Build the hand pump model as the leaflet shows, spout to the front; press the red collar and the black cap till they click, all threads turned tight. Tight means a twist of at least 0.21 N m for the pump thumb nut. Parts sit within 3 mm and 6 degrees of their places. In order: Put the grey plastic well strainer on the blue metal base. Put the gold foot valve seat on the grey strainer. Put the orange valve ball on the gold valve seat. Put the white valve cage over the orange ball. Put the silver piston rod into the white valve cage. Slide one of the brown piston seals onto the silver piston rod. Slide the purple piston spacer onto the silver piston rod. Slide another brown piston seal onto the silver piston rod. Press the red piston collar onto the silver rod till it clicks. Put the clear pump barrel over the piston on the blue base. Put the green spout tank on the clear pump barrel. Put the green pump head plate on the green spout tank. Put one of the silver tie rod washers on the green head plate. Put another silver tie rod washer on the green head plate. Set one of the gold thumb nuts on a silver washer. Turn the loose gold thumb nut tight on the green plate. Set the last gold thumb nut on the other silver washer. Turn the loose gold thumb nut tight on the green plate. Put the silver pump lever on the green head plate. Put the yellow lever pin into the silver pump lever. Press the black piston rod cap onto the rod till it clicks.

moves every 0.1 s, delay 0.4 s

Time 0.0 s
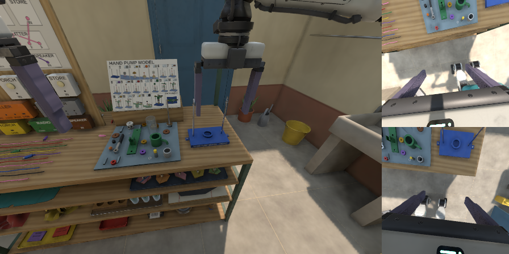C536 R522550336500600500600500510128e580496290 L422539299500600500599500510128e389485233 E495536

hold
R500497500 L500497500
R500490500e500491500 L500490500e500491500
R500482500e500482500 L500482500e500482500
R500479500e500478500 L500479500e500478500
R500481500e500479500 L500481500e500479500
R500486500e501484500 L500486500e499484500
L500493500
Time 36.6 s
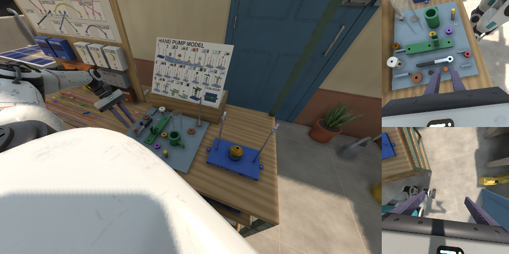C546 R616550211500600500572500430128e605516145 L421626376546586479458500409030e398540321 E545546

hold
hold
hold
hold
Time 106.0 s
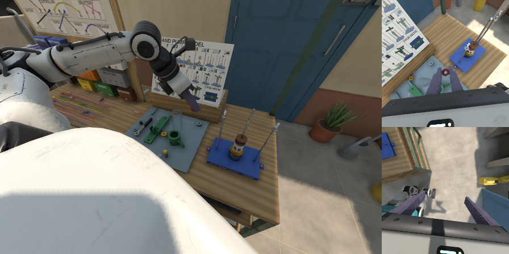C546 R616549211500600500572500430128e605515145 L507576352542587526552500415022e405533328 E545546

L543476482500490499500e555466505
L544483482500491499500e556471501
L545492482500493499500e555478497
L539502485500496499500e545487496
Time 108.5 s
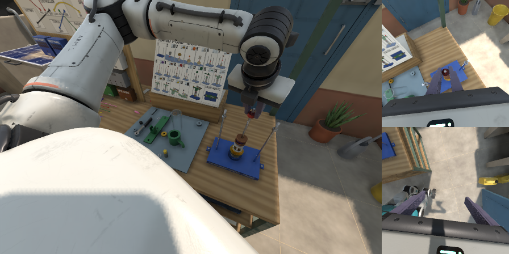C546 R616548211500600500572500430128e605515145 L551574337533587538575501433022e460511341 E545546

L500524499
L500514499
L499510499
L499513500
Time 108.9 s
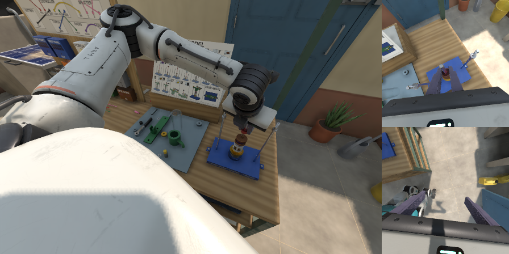C546 R616548211500600500572500430128e605515145 L551591337533587538575500434022e463518343 E545546

hold
hold
L499507500
L499503500
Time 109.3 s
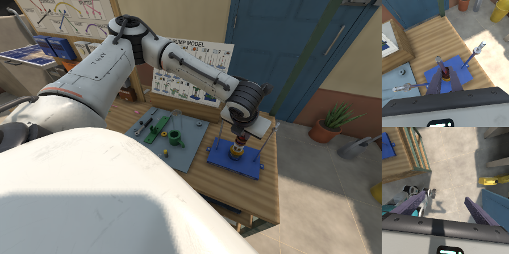C546 R616548211500600500572500430128e605515145 L552599337534586539575500433022e464522344 E545546

L499501500
hold
hold
L500501500499500500512
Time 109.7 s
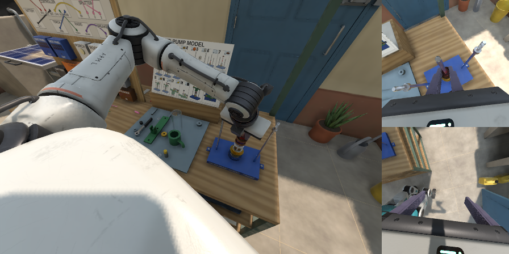C546 R616548211500600500572500430128e605515145 L551599337534586538575500433022e464522344 E545546

hold
hold
hold
L498496498
L495488495
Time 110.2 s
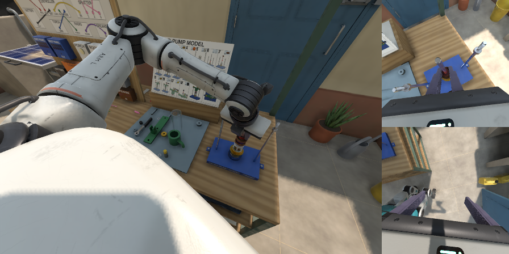C546 R616548211500600500572500430128e605515145 L551599337533586537575500433022e463522344 E545546

L494478488e499484496
L495469479500499500500e504479494
L492462477500498500500
L485459482500498501500
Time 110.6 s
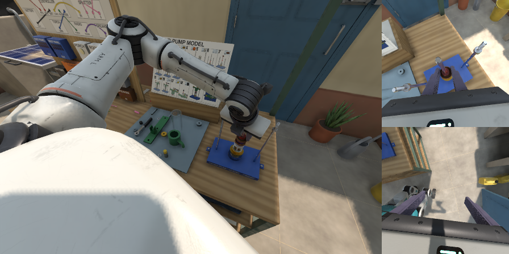C546 R616548211500600500572500430128e604515145 L551598336533587537575500433034e463522344 E545546

L475460494500497501500
L467466509500497500500
L463474521500497500531
L462480529500497500500e449505497
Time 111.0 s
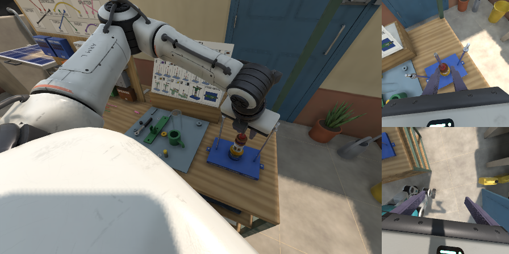C546 R616548211500600500572500430128e604515145 L548586329533587538575499434034e462514342 E545546

L462487534500497501500e449510495
L463493536500497501500
L465501538500497501500
L468511539500497500500
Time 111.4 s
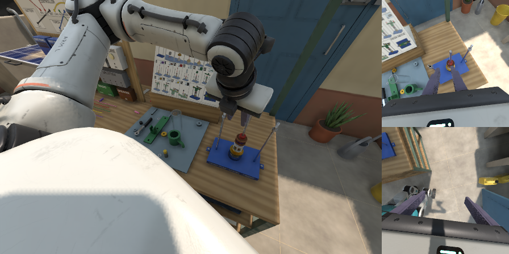C546 R616548211500600500572500430128e605515145 L535571331532586539578500437034e448510341 E545546

L469521536500497500500
L468526531501497501500
L466529527501497501500
L465530524501497500500
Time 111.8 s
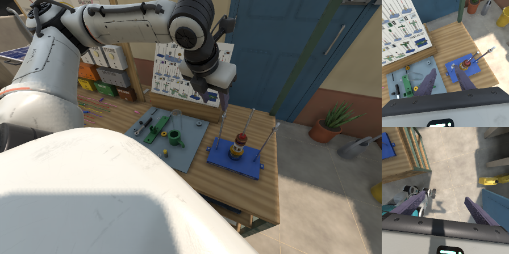C546 R616548211500600500572500430128e605515145 L519567346530587540580500440066e427517338 E545546

L463531521500497500500
L463530519500498500500
L463530519500498500500
L463531518
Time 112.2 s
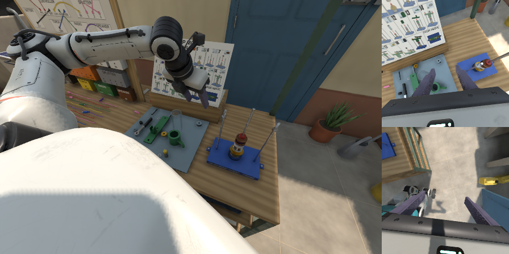C546 R616548211500600500572500430128e604515145 L505578360528587541583500444065e411529332 E545546

L469528515e481513477
L479522511e490510486
L490514508
L497509505
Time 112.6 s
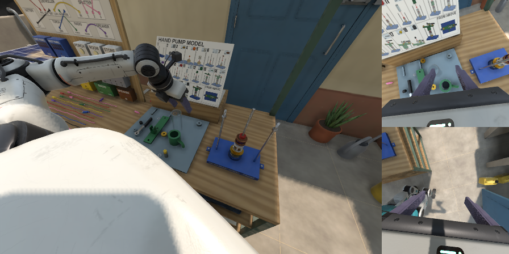C546 R616548211500600500572500430128e605515145 L489591368527587542584499446065e398538321 E545546

L501505503
hold
hold
L500500500
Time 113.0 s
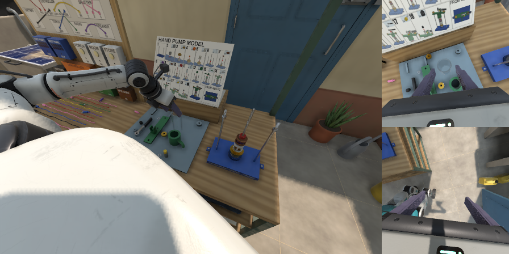C546 R616548211500600500572500430128e605515145 L479601374527587542585499447065e392542314 E545546

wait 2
L503509504
L505517508
L506520509
L505517509501500500500
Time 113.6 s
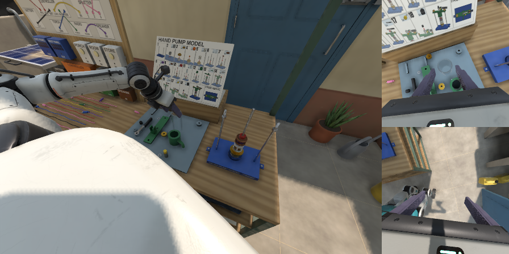C546 R616548211500600500572500430128e605515145 L479602374527587542585500447065e393542315 E545546

L504513506
L503508504
hold
hold
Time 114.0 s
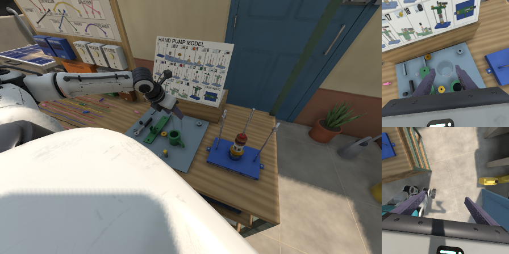C546 R616548211500600500572500430128e604515145 L481608377527587542585500447065e395540318 E545546

L500500500
L500500500500500500460
L500500500500500500460
L500500500500500500460
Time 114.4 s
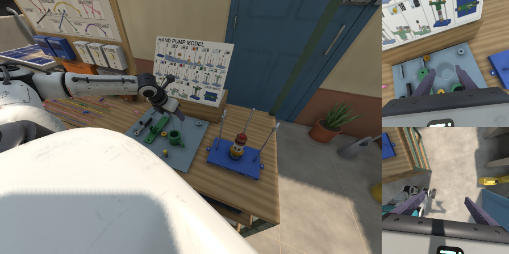C546 R616548211500600500572500430128e604515145 L482612379527587542585500447065e397540320 E545546

hold
L500500500500500500460
L500500500500500500490
L501495500500500500490
L502487499500500500490
L508476496
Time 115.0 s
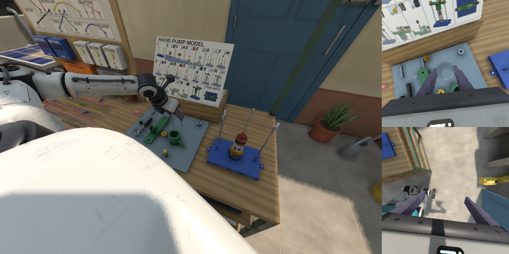C546 R616548211500600500572500430128e605515145 L482612379527586543585500447052e397540320 E545546

L517466491
L525461488
L529459486
L530458485
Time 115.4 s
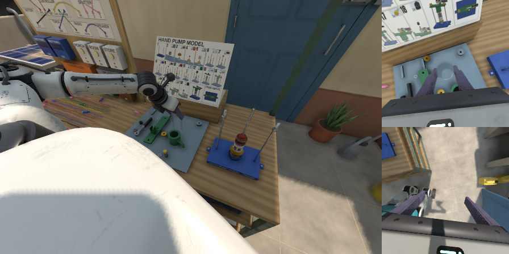C546 R616548211500600500572500430128e605515145 L483610379527587543585500447052e397539320 E545546

L530459485
L530459485e528478518
L531459485e528472516
L530459485e530472514
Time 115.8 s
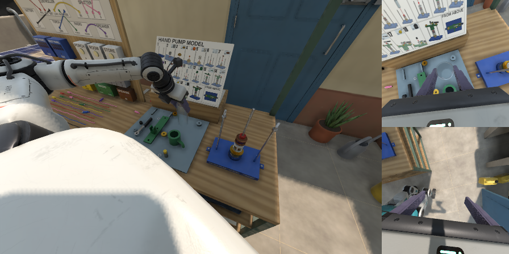C546 R616548211500600500572500430128e605515145 L492594374526586543585500447052e402536325 E545546

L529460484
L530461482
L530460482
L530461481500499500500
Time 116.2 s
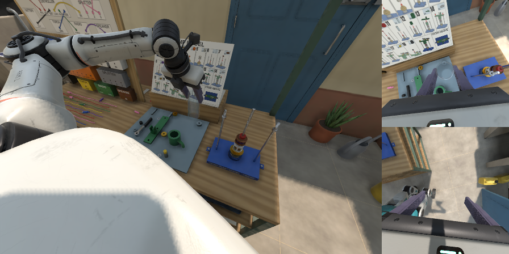C546 R616548211500600500572500430128e605515145 L505576368526586543585500447052e413527333 E545546

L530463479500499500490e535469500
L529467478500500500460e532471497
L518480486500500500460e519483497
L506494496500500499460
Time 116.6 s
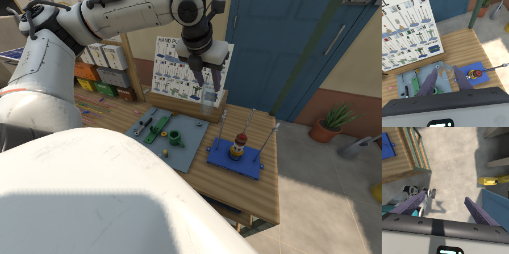C546 R616549211500600500572500430128e605515145 L518558360526586543585500447044e427516338 E545546

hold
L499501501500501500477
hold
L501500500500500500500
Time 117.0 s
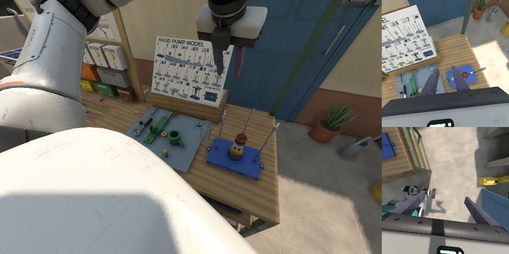C546 R616549211500600500572500430128e604515145 L529545352525587543585501448042e440504338 E545546

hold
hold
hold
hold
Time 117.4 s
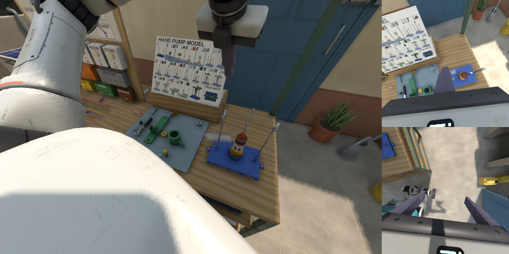C546 R616548211500600500572500430128e604515145 L530545352526587543585500447000e440504337 E545546

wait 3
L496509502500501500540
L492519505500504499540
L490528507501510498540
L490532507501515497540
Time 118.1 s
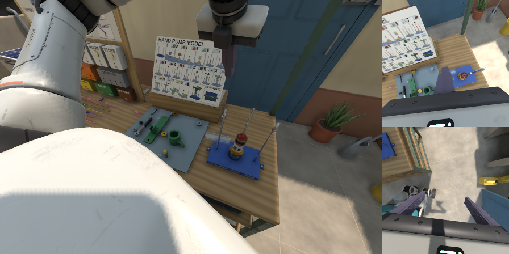C546 R616548211500600500572500430128e605515145 L530545352526586543585500447000e440504337 E545546

L490533506501517496540
L490532506501518496525
L490531506502518496500
L489531506502518496500
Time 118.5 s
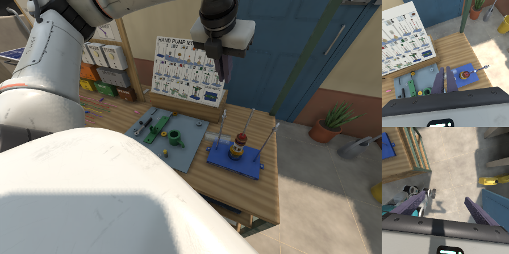C546 R616548211500600500572500430128e604515145 L527552354530586541581499441019e434510338 E545546

L489530506501518496500
L489530506501518496500
L489531505502518496500
L488531505502518497500
